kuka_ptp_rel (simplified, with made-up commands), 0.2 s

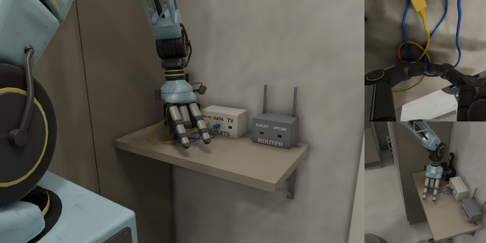R joints -20 36 1 105 -6 45 143, 654 204 13, -7 -9 -99, -47 -87 11, 3, tips 0 -14 156, 30 124 157, 0 13 159, -30 121 160. Torso joints 330. Camera -29 -351 329, 75 59 -29, 61 -79 -3

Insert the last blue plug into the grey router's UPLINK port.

PTP_REL {A1 -0.25, A2 -0.21, A3 -0.01, A4 0.29, A5 0.04, A6 -0.07, A7 0.21}
GRIP(10.7)
SET_thumb({thumb_x 0.0, thumb_y -1.2, thumb_z 0.8})
SET_ring({ring_x 0.0, ring_y -0.3, ring_z -0.1})
